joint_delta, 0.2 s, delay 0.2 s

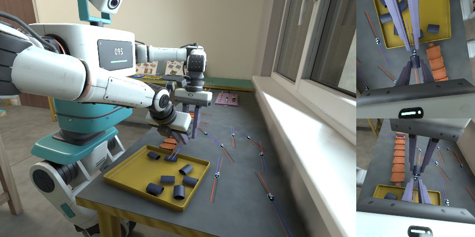R joints 97 48 -114 123 -90 28 -10, 390 -17 77, 12 68 -73, 99 -17 0, 16. L joints 92 27 -95 107 -88 80 -20, 402 46 73, -2 -10 -99, -98 18 0, 30. Torso joints 281. Base. Camera 545 -613 378, -26 90 -34, 96 29 3

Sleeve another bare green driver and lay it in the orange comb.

R497513488501506492477500 L498500498500497498500497 T502 B500500500
